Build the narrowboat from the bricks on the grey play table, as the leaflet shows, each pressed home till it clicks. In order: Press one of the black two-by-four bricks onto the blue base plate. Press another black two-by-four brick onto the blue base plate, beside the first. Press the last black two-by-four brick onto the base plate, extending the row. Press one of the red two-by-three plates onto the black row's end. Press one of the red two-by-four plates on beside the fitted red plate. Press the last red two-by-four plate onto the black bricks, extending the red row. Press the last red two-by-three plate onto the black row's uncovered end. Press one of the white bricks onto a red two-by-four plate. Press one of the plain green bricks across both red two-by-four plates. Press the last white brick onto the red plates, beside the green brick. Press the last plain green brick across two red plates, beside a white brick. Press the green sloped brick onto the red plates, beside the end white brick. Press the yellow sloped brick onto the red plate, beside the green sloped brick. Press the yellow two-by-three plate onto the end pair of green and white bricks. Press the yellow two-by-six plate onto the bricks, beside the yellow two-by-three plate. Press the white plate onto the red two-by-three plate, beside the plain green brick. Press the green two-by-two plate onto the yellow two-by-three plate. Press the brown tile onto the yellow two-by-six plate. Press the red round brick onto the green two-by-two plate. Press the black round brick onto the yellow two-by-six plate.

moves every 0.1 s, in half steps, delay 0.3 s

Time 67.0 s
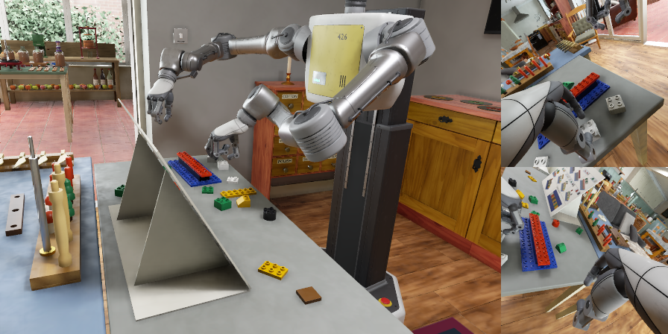C519 R430576574500600500468500405015t516528622i517573624m507547580r489544571e479513673 L485598540497599515598500522015t516471622i518427624m507453580r489456571e545552452

Lt501495500i500505500
Lt500498500i500502500
Lt500496498i500504498
Lt500492497i501508496m500500497r500500497
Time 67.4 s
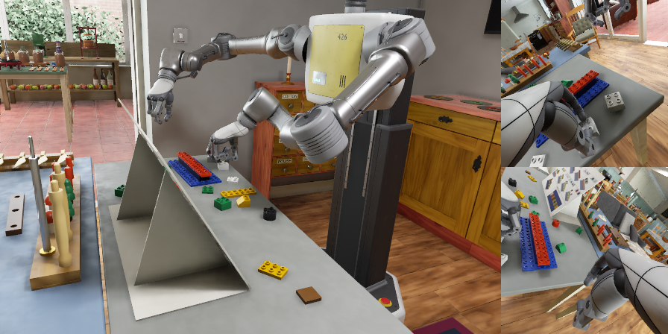C519 R430576574500600500468500405015t516528622i517573624m507547580r489544571e479513673 L485599540497599515598500522006t517465623i518433624m507453580r489456571e546553452

Lt501489496i502511495
L501492499t501488496i502511495m500500497r500500497
L501478499t501487496i502512495m500500497r500500497
L491462498500498500500t501488496m500500497r500500497
L477454496500492500500t501488495i502512494m500500497r500500497
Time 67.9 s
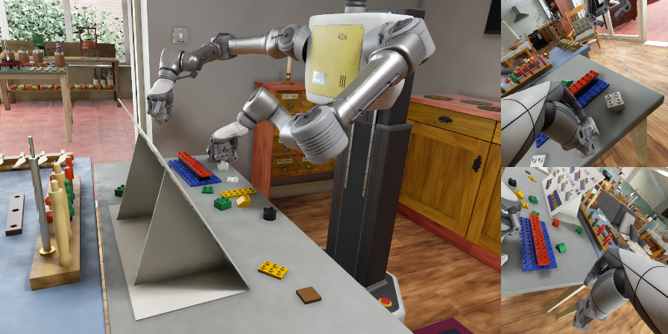C519 R430576574500600500468500405015t516528622i517573624m507547580r489544571e479513673 L485599540497599515598500522006t517465623i518433624m507453577r489456569e546553452

L453454490500486500500t501488496m500500497r500499497e454468534
L427462483500478500500t501488496m500500497r500499497e447466544
L412472481499474501500t501488496m500500497r500499497e448470550
L411484483499474501500t501487495i503513494m500500497e451480558
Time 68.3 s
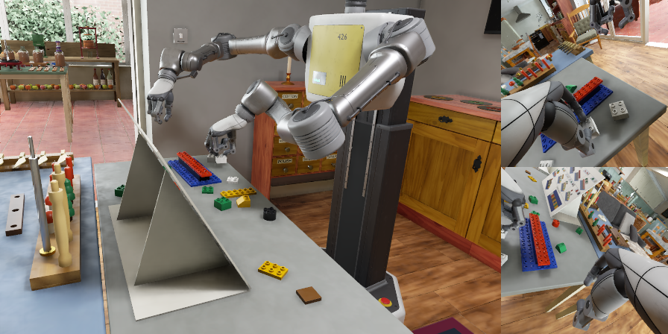C519 R430576574500600500468500405015t516528622i517573624m507547580r489544571e479513673 L483592540497599515597500524006t517465623i518433624m507453574r489456565e543550453

L428496484499478501500t501487495m500499497r500499498e459488555
L454508489499486501500t501487495e470494546
L478510494500492503500t501487496m500499499r499499499
L494508498t501487496i501513494
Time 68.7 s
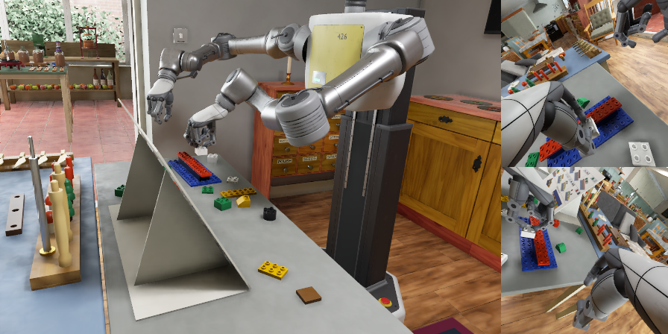C519 R430576574500600500468500405015t516528622i517573624m507547580r489544571e479513673 L465586536495599514592500540006t517465623i518433624m507453570r489455561e536545458

Lt501487495r500499500
Lt501487495
L503502500t501487495
Lt501487495
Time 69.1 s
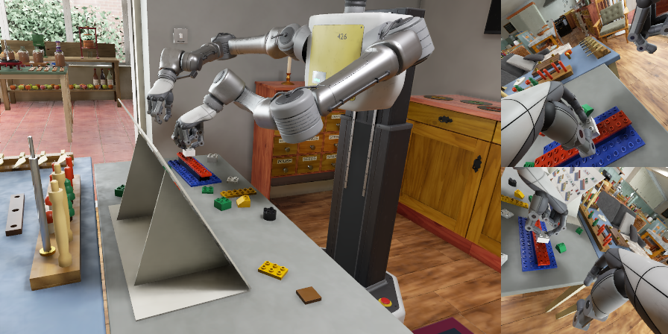C519 R430576574500600500468500405015t516528622i517573624m507547580r489544571e479513673 L458587535493599513588500547006t517465623i519433624m507451568r489454560e534545461

Lt501487495
L503504500t501487495
L503510500500500497500t501487495
L503512500t501487495
L504510498t501487495
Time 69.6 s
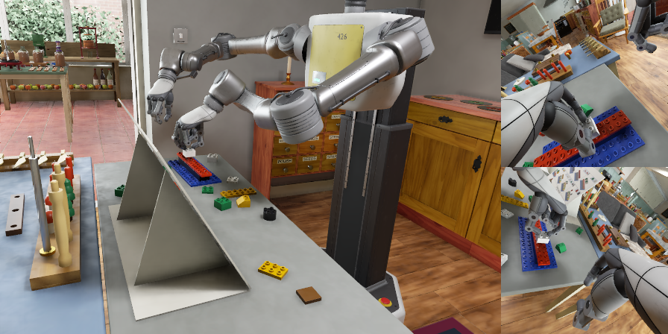C519 R430576574500600500468500405015t516528622i517573624m507547580r489544571e479513673 L458588535493599513589500547006t517465623i518433624m507451568r489453560e534545461

L504508498t501487495
L504508498t501487495
L503510500t501487495
L503514500t501487495
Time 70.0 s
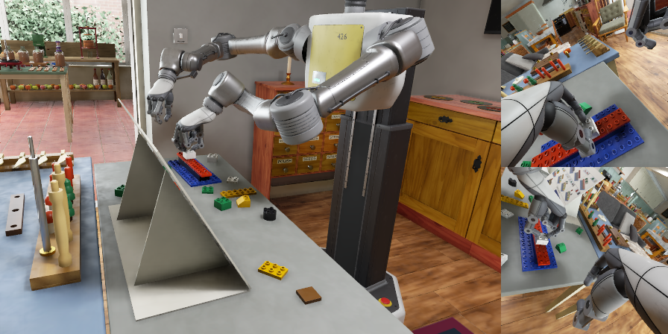C519 R430576574500600500468500405015t516528622i517573624m507547580r489544571e479513673 L459589535494599513589499546006t517465623i518433624m507451568r489453560e534546462

L504520498t501488496i502511495m500500501r500501501
L506526500t500494498i501506497m500501505r500502505
L506530500t500501500i500500499m500501509r500501506
Lt500503501i500499501m500499508r500502508
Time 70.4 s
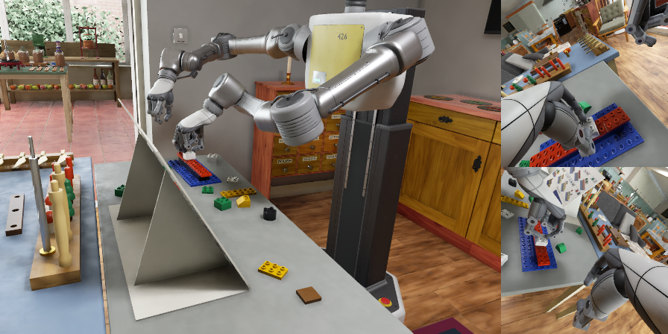C519 R430576574500600500468500405015t516528622i517573624m507547580r489544571e479513673 L459591535494599513588499547005t517464622i518434624m507451568r489453560e534547462

L504520498m500500504r500502507
L501502499500502497500t500500501i500499501m500501504r500501504
L501496499i500500501m500501501r500500499
L501494499t500500499i500500499m500499498r500499496e481486521
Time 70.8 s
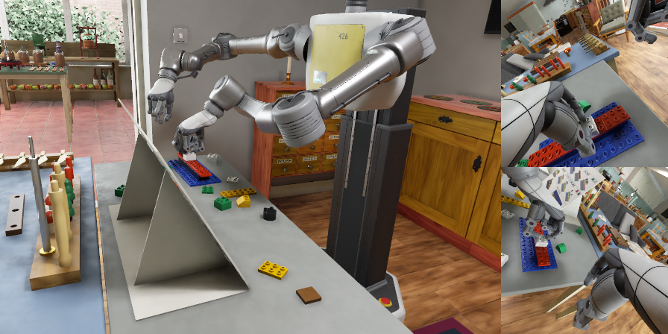C519 R430576574500600500469500405015t516528622i517573624m507547580r489544571e479513673 L459592535493599513588500547006t517465621i518433622m507452576r489455567e535548463

L504494498t500500499i500500499m500500498r500499497
L504494498t500501499i500499499m500500499
L504490498t499503500i499497500
L503484500t499504501i499496501m500500502r500501502
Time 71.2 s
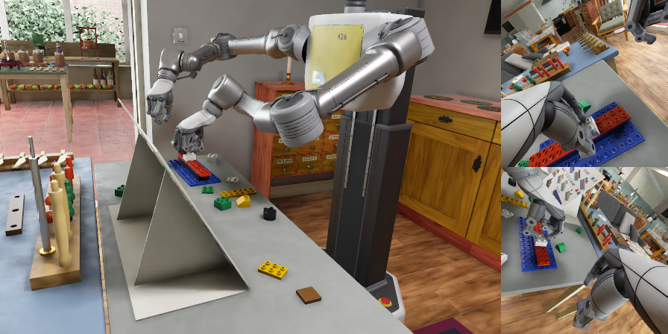C519 R430577574500600500468500405015t516528622i517573624m507547580r489544571e479513673 L458591535495599513589499546007t517466621i519433622m507453577r489456569e534547462

L503486500t499504501i499496502r500501503
L501492499m500500502
Lm500500502r500500502
hold
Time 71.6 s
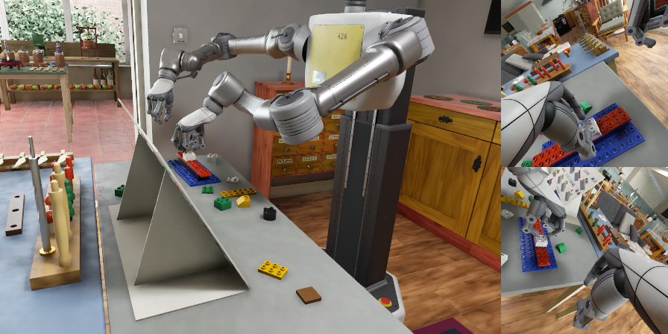C519 R430576574500600500468500405015t516528622i517573624m507547580r489544571e479513673 L459589535495599513589499546010t517468621i518430622m507453577r489456568e534545462

hold
L508496488500498500500
L515490474
L524490452500496500500
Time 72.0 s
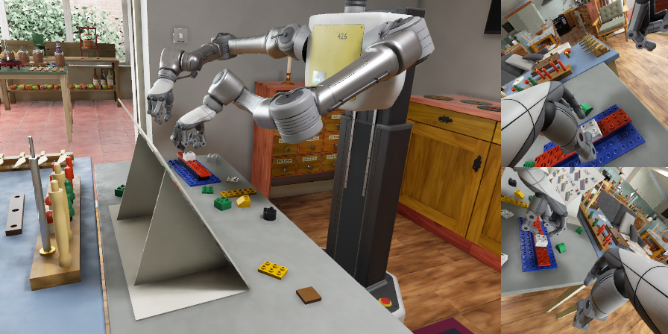C519 R430576574500600500468500405015t516528622i517573624m507547580r489544571e479513673 L459588535495599513589499546014t516471622i518428623m507453580r489456571e534545462

L534494431500494500500e518496468
L540498415501492501500e530496454
L544500408501490501500e538496448
L545502404500490500500e542496449
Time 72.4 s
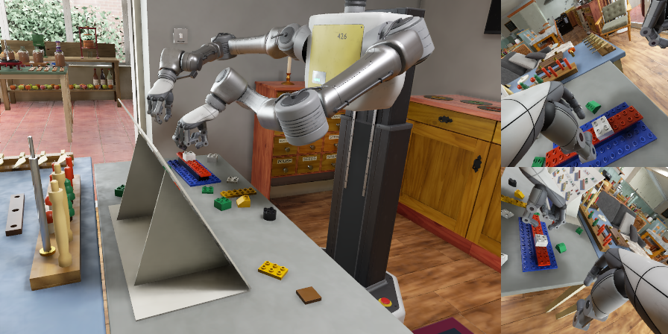C519 R430576574500600500469500405015t516528622i517573624m507547580r489544571e479513673 L462586528494599512588499548014t516471622i518428623m507453580r489456571e536545457

L547504402500490500500e545496452
L545506401500492500500e548494452
L547508402500492500500e551494455
L545508404500490500500e551492460
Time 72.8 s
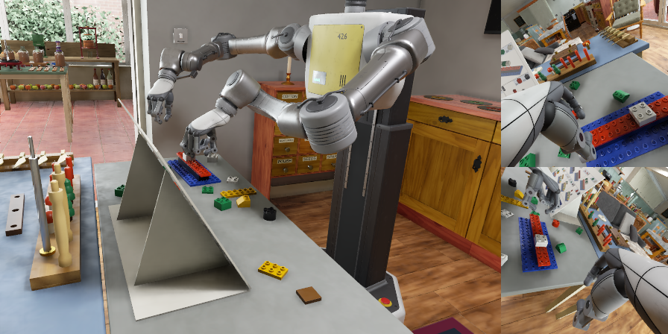C519 R430576574500600500468500405015t516528622i517573624m507547580r489544571e479513673 L471586509493599513584499554014t516471622i518428623m507453580r489456571e548545443

L545510404500490500500e553490464
L545516404500490500500e555490466
L544520408500492500500e553490470
L538524421500492500500
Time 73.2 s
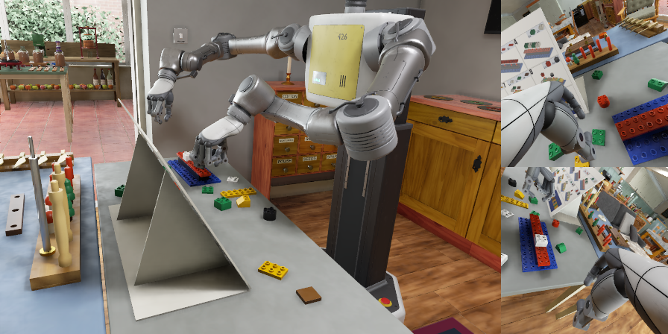C519 R430576574500600500468500405015t516528622i517573624m507547580r489544571e480513673 L480587489491599512580500560014t516471622i518428623m507453580r489456571e564543429

L529526437499494501500
L519528461
L510526480500498500500
L505518494
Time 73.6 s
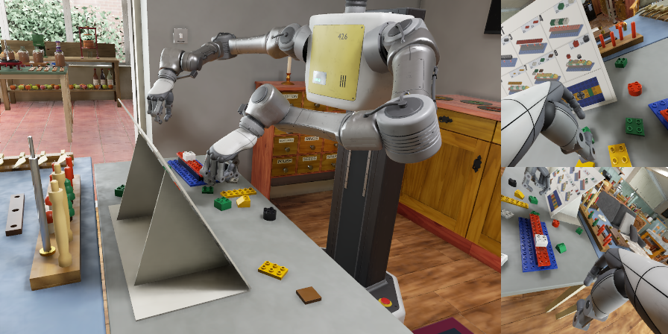C519 R430576574500600500469500405015t516528622i517573624m507547580r489544571e480513673 L488591471490599512577500564014t516471622i518428623m507453580r489456571e581541421

hold
L503502500
hold
hold
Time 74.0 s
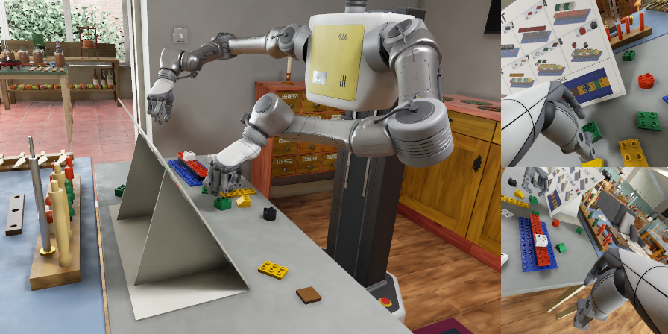C519 R430576574500600500468500405015t516528622i517573624m507547580r489544571e480513673 L489595467490599512576500565014t516471622i518428623m507453580r489456571e586543420

hold
L501516499
L500530497t500499500i500502500
L501526499t501496500i501505500
L501514499
Lt501496500i501505500
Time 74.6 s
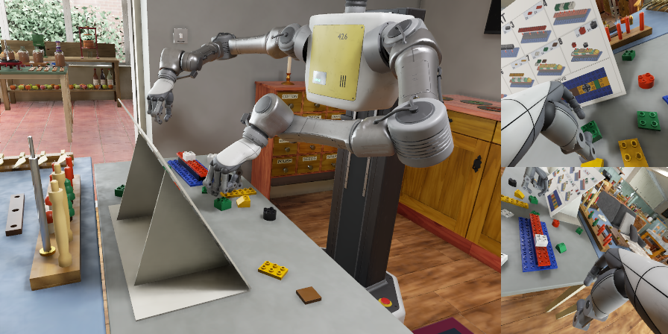C519 R430576574500600500469500405015t516528622i517573624m507547580r489544571e480513673 L490596467490599511576500565014t516471622i518428623m507453580r489456571e586543420

Lt500496500i500505500
Li500505500
Lt500498500i500502499
Lt500494498i501506497m500500498r500500498
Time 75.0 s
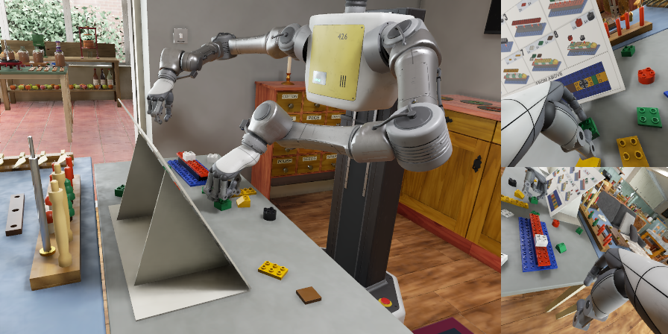C519 R430576574500600500469500405015t516528622i517573624m507547580r489544571e479513673 L489599467490599511576500565008t517467622i519433624m507453580r489456571e586545421

Lt501489496i502510494m500500496r500500497
L504500498t501489496i502511495r500500497
L503488500t501488496i502512495m500500497r500500497e472492504
L499474504500502500500t501490497i502509496m500500497r500500497e465484503
L491468522t500494499i501506498m500500497r500500497e451490510
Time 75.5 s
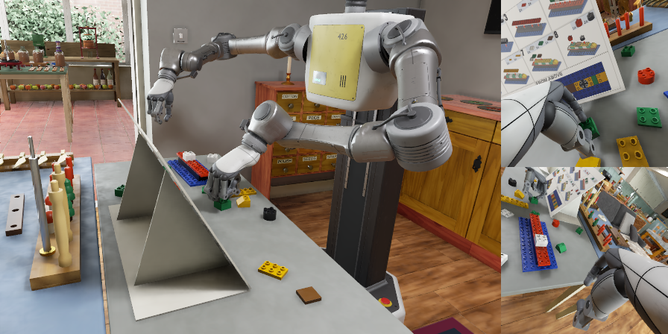C519 R430576574500600500468500405015t516528622i517573624m507547580r489544571e479513673 L489599467490599511576500565006t517466622i519435623m507453577r489456569e586545421

L483466541500504500500t500495499i501504498m500500497r500499497e433496521
L473470567500508500500t500495498m500500497r500499497e413504535
L464472586500510500500t500495498m500500497r500499497e397508547
L459478597500510500500t500495498m500499497r500499498e389510559
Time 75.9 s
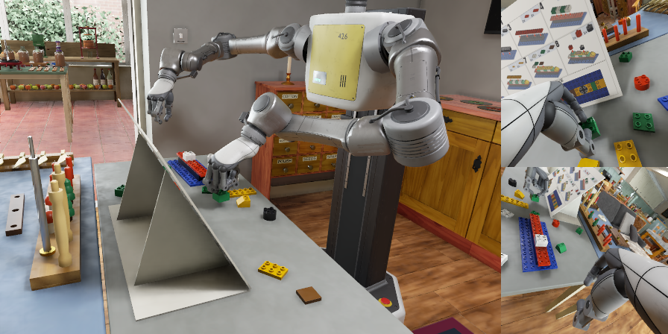C519 R430576574500600500468500405015t516528622i517573624m507547580r489544571e479513673 L488594470490599512577500564005t517466622i519435624m507453573r489456565e584543420

L458480602500510500500t500495499e388508566
L458484602500512500500t500494498i501506497r500499499e392506573
L459486600500512500500t500493498i501507497e395504578
L458488602501510501500t500494498i501506498m500500499r500499499e400502585
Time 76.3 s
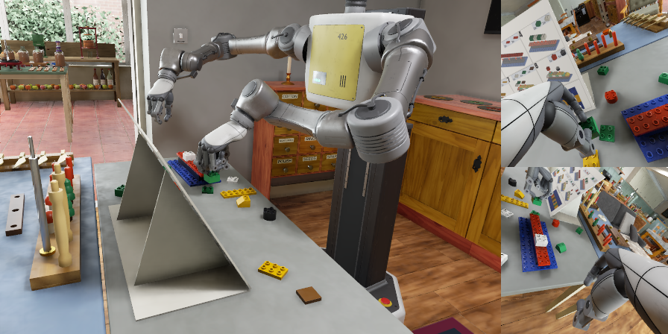C519 R430576574500600500468500405015t516528622i517573624m507547580r489544571e479513673 L480588488491599512581500559006t517465622i519434624m507452569r489455562e569544427

L458492602501510501500t500495498i501505498e406500588
L461494591500510503500t500495498e416496586
L468498578499510501500t500494498i501506497
L478502558t500493498i501507497
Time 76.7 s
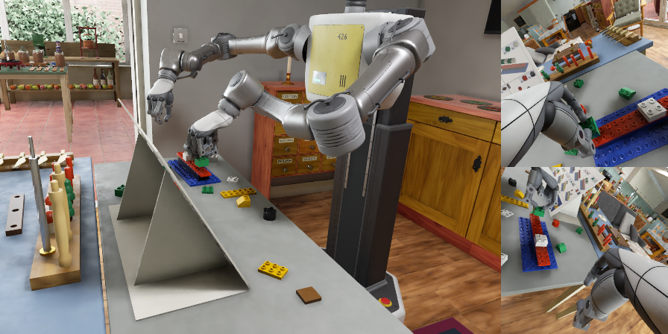C519 R430576574500600500468500405015t516528622i517573624m507547580r489544571e479513673 L470585510493599513585500552006t517465622i519435624m507452568r489454561e551545440

L488506535501504501500t500494498i501506497
L497508513t500495498i501505498
L501508501t500495498
L503504500t500495498m500500501
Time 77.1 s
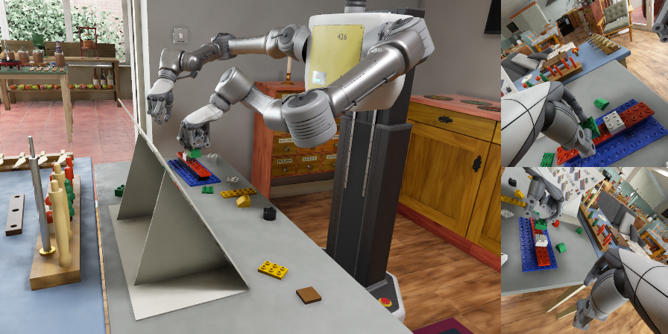C519 R430576574500600500468500405015t516528622i517573624m507547580r489544571e479513673 L464585525493599512588500548006t517465622i519435624m507452568r489453560e540544452

Lt500495499
hold
hold
hold
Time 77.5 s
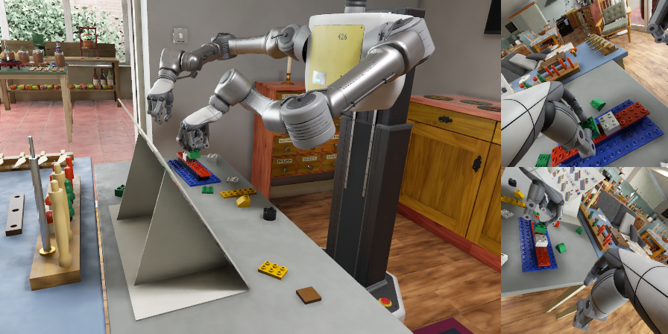C519 R430576574500600500469500405015t516528622i517573624m507547580r489544571e479513673 L463586526493599513588500547006t517465622i519435624m507452568r489453560e539545454

hold
hold
L503500497
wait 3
L500510506500494500500
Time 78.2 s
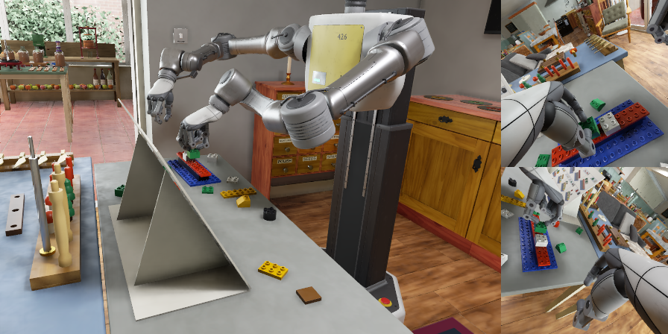C519 R430576574500600500468500405015t516528622i517573624m507547580r489544571e479513673 L463586526493599513588500547006t517465622i519435624m507452569r489453560e539545453

L496518510500488500500
L498520509
L500514503499496501500
L503510500
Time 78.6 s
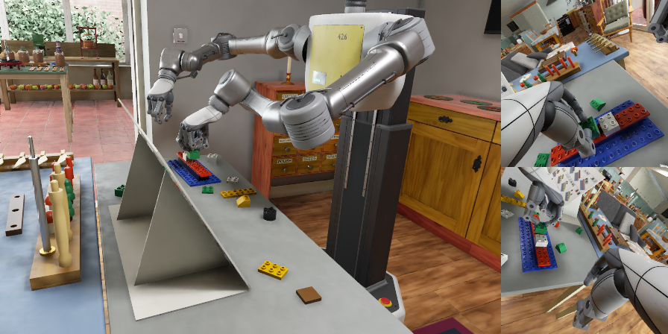C519 R430576574500600500468500405015t516528622i517573624m507547580r489544571e479513673 L463587527493599513587500549006t517465622i519435624m507452569r489453560e539546454

L504508498
hold
L501506499
L503510500
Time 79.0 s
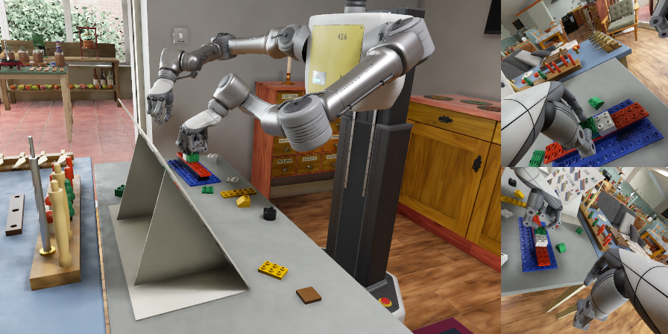C519 R430576574500600500468500405015t516528622i517573624m507547580r489544571e479513673 L462590528492599512585501552006t517465622i519435624m507452569r489453560e538548457

L506516500t500496499i500503499e486498522
L506524500t500499500i500501500
L506528500t500501500i500500501
L507524501i500499500
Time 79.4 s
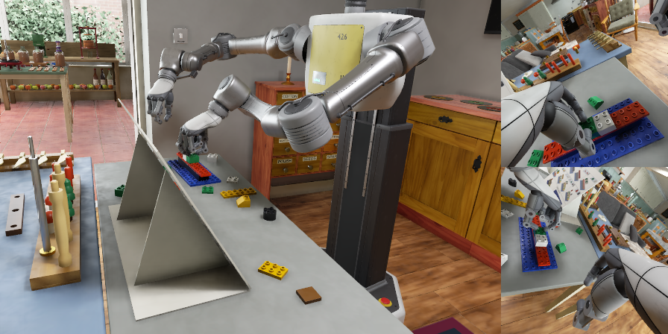C519 R430576574500600500468500405015t516528622i517573624m507547580r489544571e479513673 L462591528491599512585501552006t517465622i519435623m507452569r489453560e538549457

L506522500t500502501i500499501
L504510498i500499501
L503498497t499506502i499496502
L501496499t499508502i499492502m500501504r500502504
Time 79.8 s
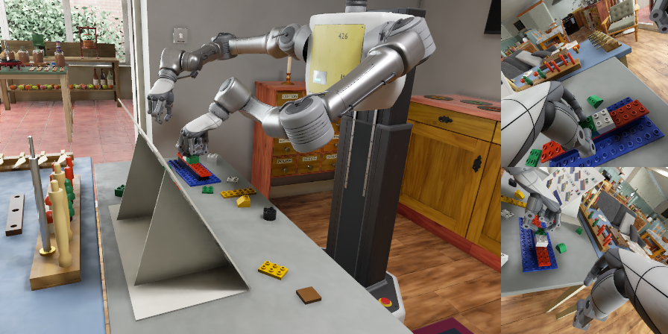C519 R430576574500600500468500405015t516528622i517573624m507547580r489544571e479513673 L463592528491599512585502552006t517465621i519433622m507452569r489453560e539549457

L503494500t498509501i498491501m500501507r500501506
L506494500i499495500m500501508r500501506
L504492498t500501500i500501500m500500506r500501506
L501488499t500497500m500500504
